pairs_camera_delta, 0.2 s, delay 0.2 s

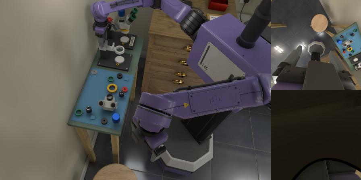R -189 -287 1210, -6 55 83, 19 -81 55, 51. L 31 159 627, -6 55 83, -53 -72 44, 94. Camera 1012, 6 -55 -83

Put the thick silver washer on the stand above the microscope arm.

R: position x=-1 y=+14 z=-54 rotation rx=+0.3 ry=-0.7 rz=+0.5 | L: position x=+0 y=+0 z=+0
